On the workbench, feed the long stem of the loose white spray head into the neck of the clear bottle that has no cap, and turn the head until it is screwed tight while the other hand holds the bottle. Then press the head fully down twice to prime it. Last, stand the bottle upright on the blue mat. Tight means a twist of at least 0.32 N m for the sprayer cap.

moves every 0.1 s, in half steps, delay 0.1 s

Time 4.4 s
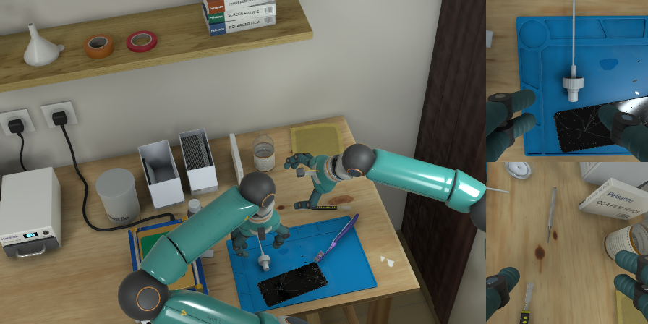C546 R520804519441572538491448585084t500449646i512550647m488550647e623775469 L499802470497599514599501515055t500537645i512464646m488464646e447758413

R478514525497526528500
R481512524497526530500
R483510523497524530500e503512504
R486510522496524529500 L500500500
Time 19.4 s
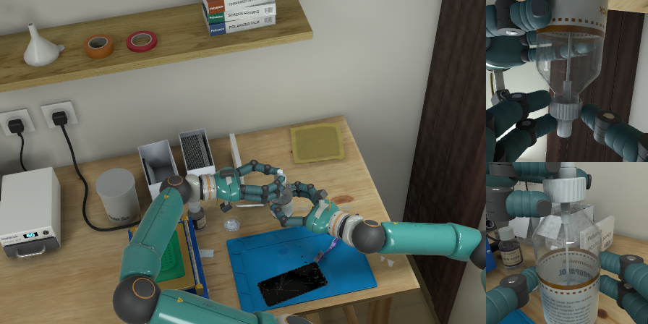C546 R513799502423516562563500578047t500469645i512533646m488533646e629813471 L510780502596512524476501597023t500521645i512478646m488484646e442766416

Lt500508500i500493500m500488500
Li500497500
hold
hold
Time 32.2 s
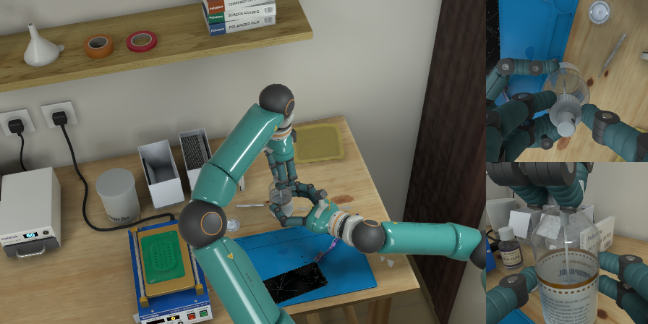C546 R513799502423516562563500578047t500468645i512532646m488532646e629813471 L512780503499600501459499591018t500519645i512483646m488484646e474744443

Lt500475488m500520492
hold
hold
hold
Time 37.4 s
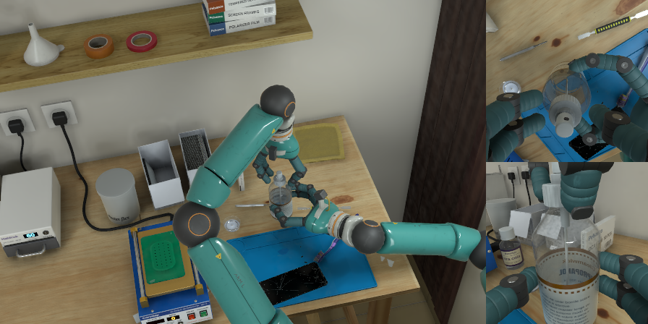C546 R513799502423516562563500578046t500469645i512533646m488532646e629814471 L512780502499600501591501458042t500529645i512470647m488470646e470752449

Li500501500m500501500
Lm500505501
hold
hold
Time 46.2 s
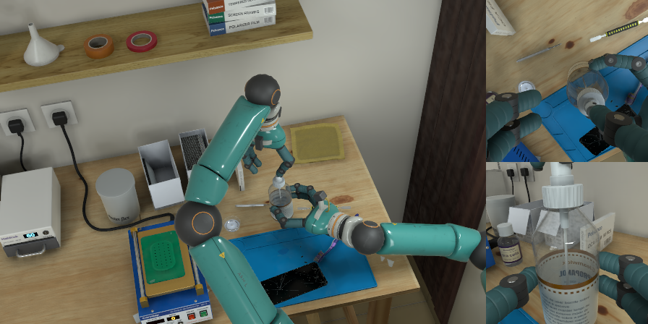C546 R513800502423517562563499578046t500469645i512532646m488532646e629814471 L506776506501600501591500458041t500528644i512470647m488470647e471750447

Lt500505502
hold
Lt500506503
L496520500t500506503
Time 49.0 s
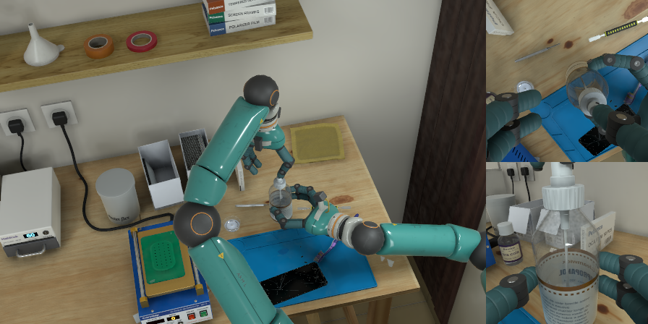C546 R513801502423517562563500578046t500469645i512532646m488532646e629814471 L506776506502600501591498458044t500531646i512470647m488470647e471750447

hold
hold
Lt500504501
hold
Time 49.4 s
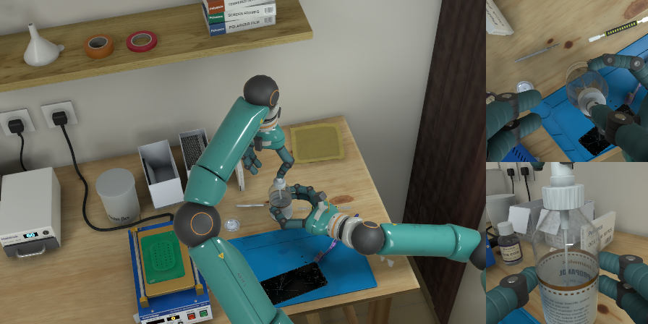C546 R513801502423517562563500578046t500469645i512532646m488532646e629814471 L506776506502600501591498458043t500530646i512470647m488470647e471750447

hold
hold
hold
hold
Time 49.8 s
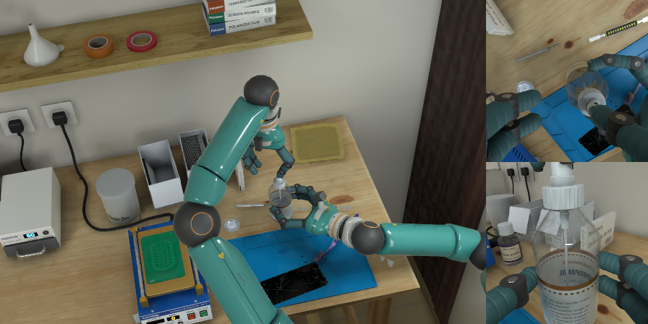C546 R513801502423517562563500578046t500469645i512532646m488532646e629814471 L506776506502600501591499458043t500530644i512470647m488470647e471750447

Lt500505503
hold
hold
hold
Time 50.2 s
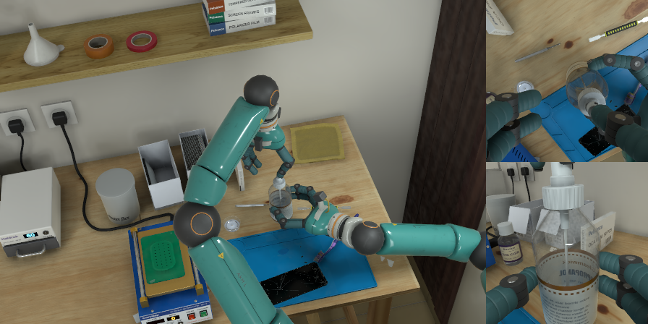C546 R513801502423517562563500578046t500469645i512532646m488532646e629814471 L506776506502600501591499458043t500530645i512470647m488470647e471750447

hold
hold
hold
hold
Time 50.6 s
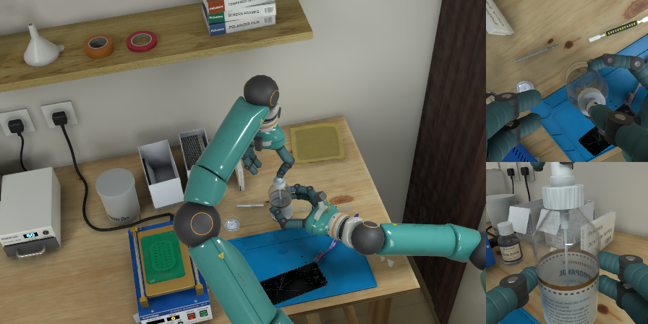C546 R513801502423517562563500578046t500469645i512532646m488532646e629814471 L506776506502600501591499458043t500530645i512470647m488470647e471750447

hold
hold
hold
Lt500506503
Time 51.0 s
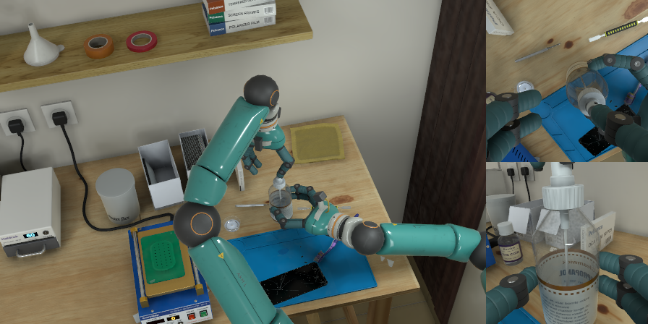C546 R513801502423517562563500578046t500469645i512532646m488532646e629814471 L506776506502600501591499458043t500530645i512470647m488470647e471750447

hold
hold
Lt500506502
hold
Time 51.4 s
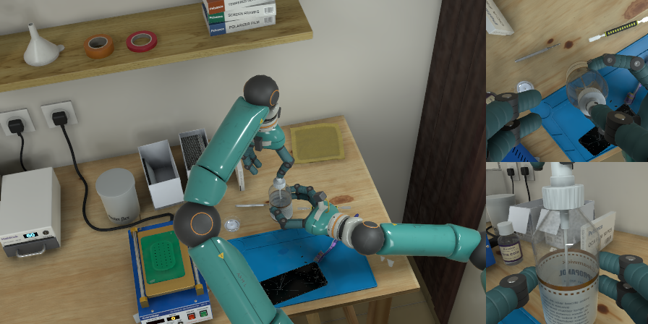C546 R513801502423517562563500578046t500469645i512532646m488532646e629814471 L506776506502600501591499458043t500530646i512470647m488470647e471750447

hold
hold
hold
hold
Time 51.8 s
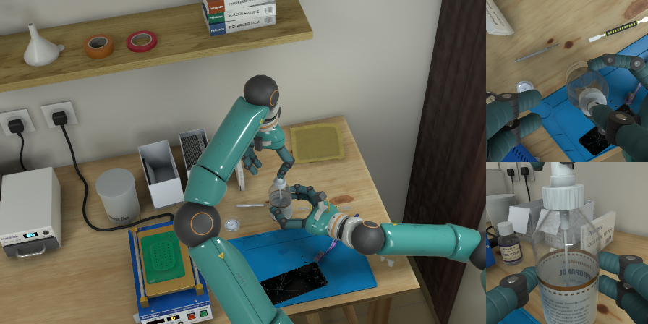C546 R513801502423517562563500578046t500469645i512532646m488532646e629814471 L506776506502600501591499458044t500531645i512470647m488470647e471750447

hold
hold
Lt500504502
hold
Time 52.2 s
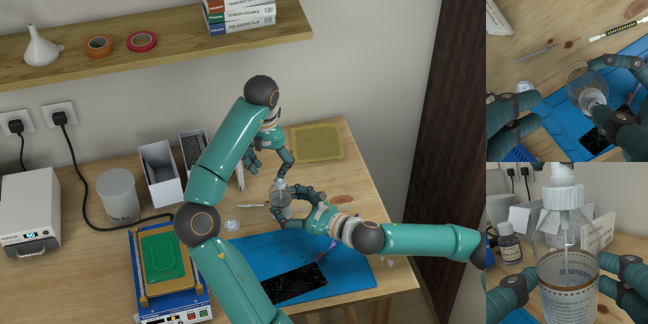C546 R513801502423517562563500578046t500469645i512532646m488532646e629814471 L506776506502600501591498458044t500531645i512470647m488470647e471750447

hold
hold
Lt500504501
hold
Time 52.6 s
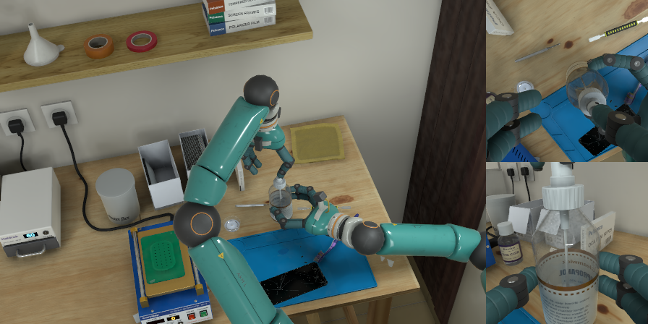C546 R513801502423517562563500578046t500469645i512532646m488532646e629814471 L506776506502600501591498458044t500531645i512470647m488470647e471750447

hold
hold
hold
Lt500504503
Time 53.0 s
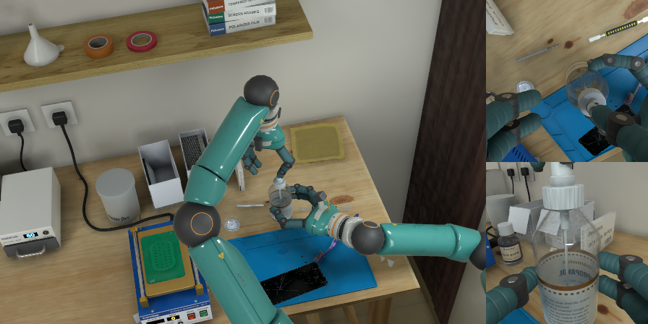C546 R513801502423517562563500578046t500469645i512532646m488532646e629814471 L506776506502600501591499458043t500530644i512470647m488470647e471750447

hold
hold
Lt500505503
hold
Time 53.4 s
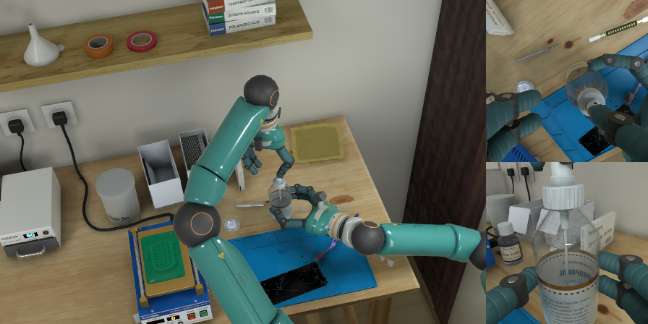C546 R513801502423517562563500578046t500469645i512532646m488532646e629814471 L506776506502600501591499458042t500530645i512470647m488470647e471750447

hold
Lt500506502
hold
hold
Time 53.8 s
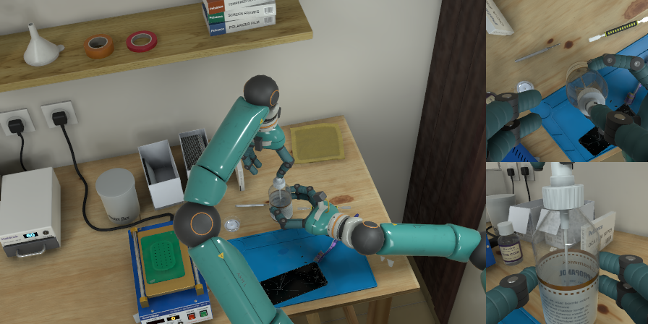C546 R513801502423517562563500578046t500469645i512532646m488532646e629814471 L506776506502600501591499458043t500530645i512470647m488470647e471750447

hold
hold
hold
hold
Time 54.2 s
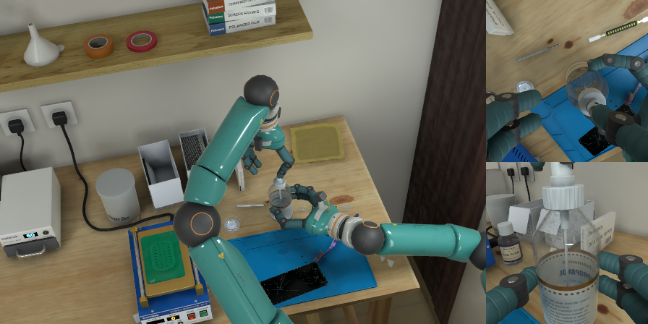C546 R513801502423517562563500578046t500469645i512532646m488532646e629814471 L506776506502600501591499458043t500531645i512470647m488470647e471750447

hold
hold
hold
hold
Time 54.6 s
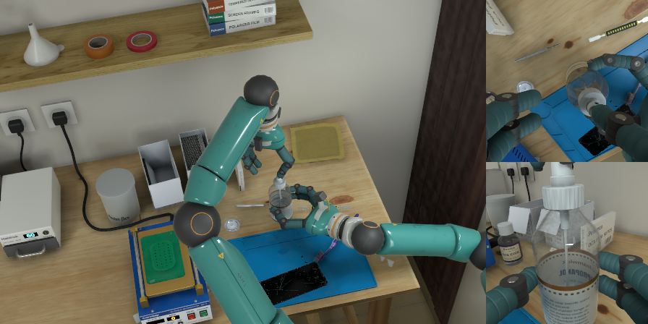C546 R513801502423517562563500578046t500469645i512532646m488532646e629814471 L506776506502600501591499458043t500531645i512470647m488470647e471750447

hold
hold
hold
hold
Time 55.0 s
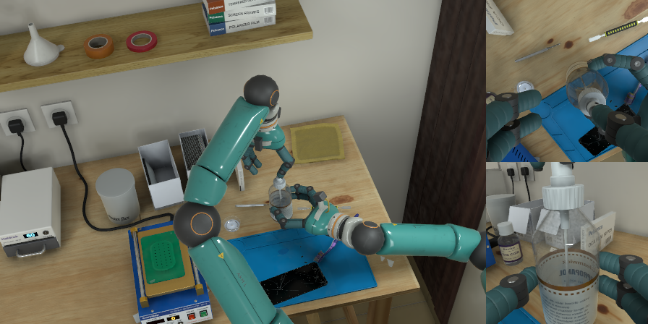C546 R513801502423517562563500578046t500469645i512532646m488532646e629814471 L506776506502600501591499458043t500531645i512470647m488470647e471750447

hold
hold
hold
hold
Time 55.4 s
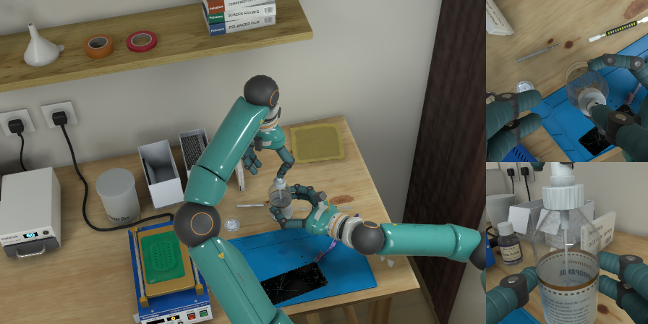C546 R513801502423517562563500578046t500469645i512532646m488532646e629814471 L506776506502600501591499458043t500531645i512470647m488470647e471750447

hold
hold
hold
hold
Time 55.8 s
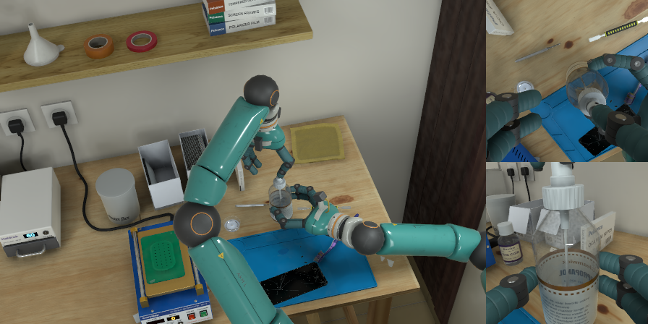C546 R513801502423517562563500578046t500469645i512532646m488532646e629814471 L506776506502600501591499458043t500531645i512470647m488470647e471750447

hold
hold
hold
hold
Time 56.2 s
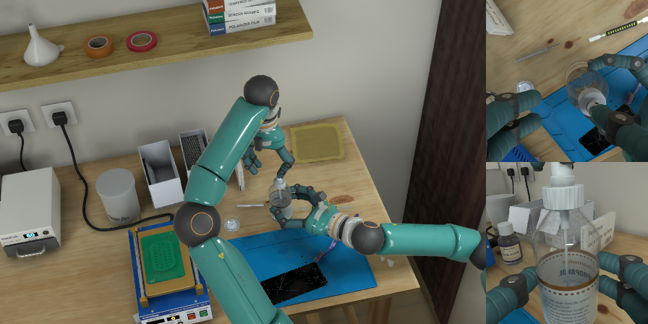C546 R513801502423517562563500578046t500469645i512532646m488532646e629814471 L506776506502600501591499458043t500531645i512470647m488470647e471750447

hold
hold
hold
hold
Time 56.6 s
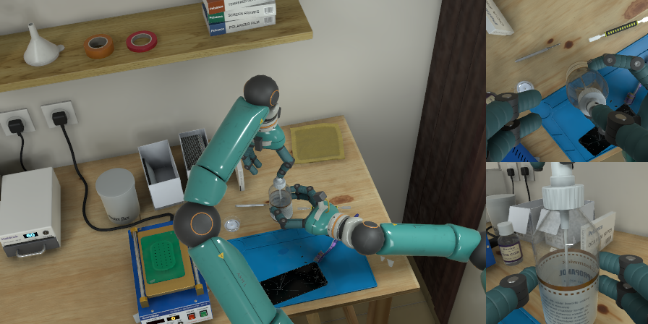C546 R513801502423517562563500578046t500469645i512532646m488532646e629814471 L506776506502600501591499458043t500531645i512470647m488470647e471750447

hold
hold
hold
Lt500505503
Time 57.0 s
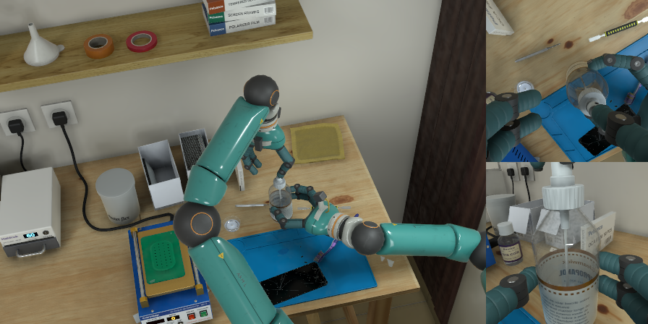C546 R513801502423517562563500578046t500469645i512532646m488532646e629814471 L506776506502600501591499458043t500531645i512470647m488470647e471750447

hold
hold
hold
hold
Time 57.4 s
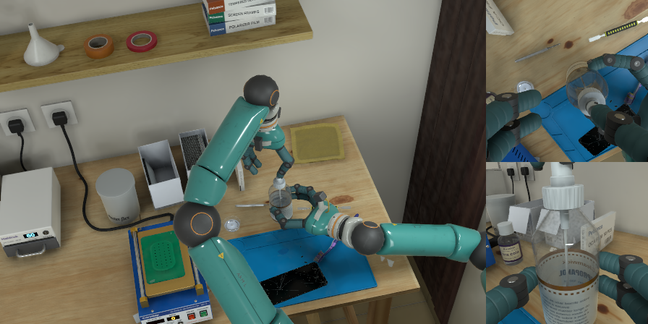C546 R513801502423517562563500578046t500469645i512532646m488532646e629814471 L506776506502600501591499458043t500530646i512470647m488470647e471750447

hold
Lt500506502
hold
L497514501
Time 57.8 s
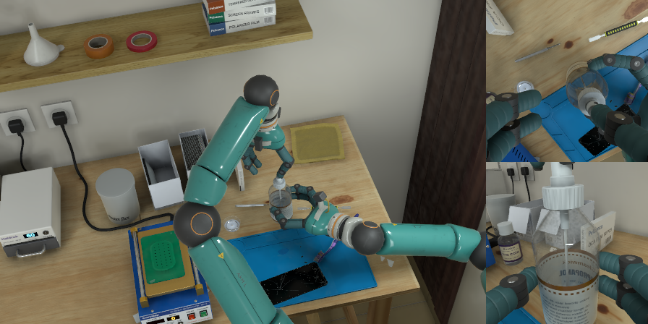C546 R513801502423517562563500578046t500469645i512532646m488532646e629814471 L506776506502600501591499458043t500530646i512470647m488470647e471750447

L496502503
L495486504502500505500t500505501
R501492498 L492472507506500506500
R498498492500496500500 L486460518514500503500
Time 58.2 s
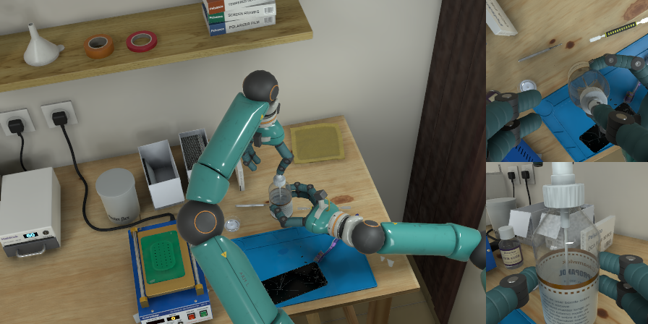C546 R513799502423516562562499578046t500469645i512533646m488532646e629814471 L505772506501600501591499458046t500533646i512470647m488470647e472749448

R494506481498490499500 L479454527520500501500t500501500
R490514468498482499500e513498500 L473454533525500500500t500498500
R484514453498476499500e515496501 L473462533526500498500t500497499
R480512440498470499500e513496500 L478474525522500498500t500497499
